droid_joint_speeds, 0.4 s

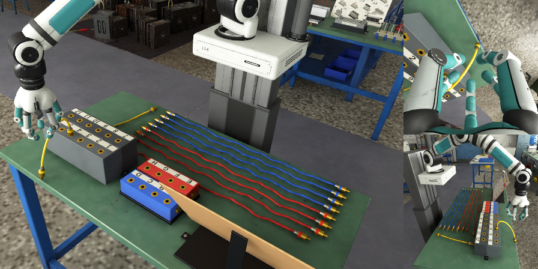R joints 22 58 67 -4 53 65, 699 -263 204, 1 -6 -100, 10 -99 6, 42, tips 0 -29 147, 27 -9 147, 17 23 147, -17 23 147, -28 -9 146. Torso joints 862. Base. Camera 1140 568 798, -70 -44 -57, -57 82 6

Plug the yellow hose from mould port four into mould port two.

[-0.12, 0.54, -0.72, -0.16, 0.32, 1.82, 0.73, 0.000, 0.000, 0.000, 0.000, 0.000, 0.000, 0.000, 0.000, 0.000, 0.000, 0.000, 0.000, 0.000, 0.000, 0.000, 0.000, 0.000, 0.000, 0.000]
